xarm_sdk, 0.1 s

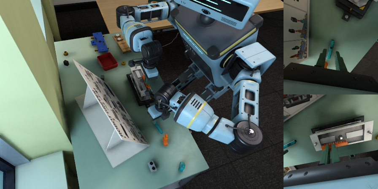R 424 23 106, -2 0 -100, -13 -99 0, 7. L 468 221 61, 0 -1 -100, -100 -7 0, 26. Base. Camera 801 544 874, -33 -48 -81, -89 46 9
right.set_servo_cartesian([424.3, 22.8, 106.1, -179.9, 1.3, -7.3])
right.set_gripper_position(53)
left.set_servo_cartesian([467.8, 220.8, 60.6, 180.0, -0.4, -85.8])
left.set_gripper_position(204)
base.move(0.0, 0.0, 0.0)

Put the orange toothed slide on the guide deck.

right.set_servo_cartesian([423.9, 24.2, 102.1, -179.9, 1.2, -7.2])
right.set_gripper_position(0)
left.set_servo_cartesian([467.7, 220.8, 60.7, 180.0, -0.4, -85.8])
